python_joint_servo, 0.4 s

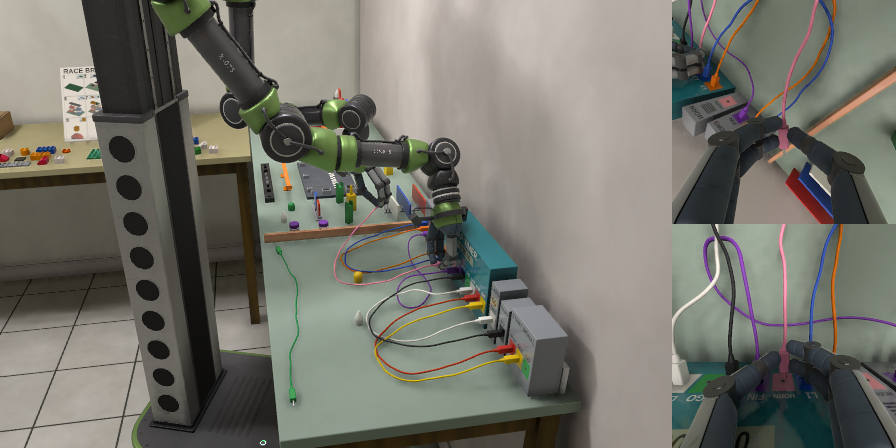R joints -22 26 57 -36 -82 -91, 595 -72 838, -6 5 -100, -46 88 7, 5, tips 0 -12 145, 12 11 147, -12 11 147. L joints -18 -12 112 -10 -108 -17, 429 125 889, 47 -18 -86, -69 53 -49, 5, tips 0 12 145, 12 -10 147, -12 -11 147. Torso joints 726. Base. Camera 597 -1260 1508, -18 88 -44, 98 19 -2
right.servo_j([-0.386, 0.454, 0.989, -0.635, -1.434, -1.594])
right.gripper.move(0.005)
right.move_thumb(0.000, -0.012, 0.145)
right.move_index(0.012, 0.011, 0.147)
right.move_middle(-0.012, 0.011, 0.147)
left.servo_j([-0.313, -0.203, 1.955, -0.181, -1.890, -0.303])
left.gripper.move(0.005)
left.move_thumb(0.000, 0.012, 0.145)
left.move_index(0.012, -0.010, 0.147)
left.move_middle(-0.012, -0.011, 0.147)
torso.move(0.726)
base.move(0.000, 0.000, 0.000)

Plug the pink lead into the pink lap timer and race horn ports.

right.servo_j([-0.385, 0.488, 0.933, -0.639, -1.416, -1.582])
right.gripper.move(0.000)
right.move_thumb(0.000, -0.002, 0.140)
right.move_index(0.012, 0.003, 0.144)
right.move_middle(-0.012, 0.003, 0.144)
left.servo_j([-0.313, -0.201, 1.953, -0.181, -1.891, -0.303])
left.gripper.move(0.000)
left.move_thumb(0.000, 0.005, 0.143)
left.move_index(0.012, -0.004, 0.144)
left.move_middle(-0.012, -0.004, 0.144)
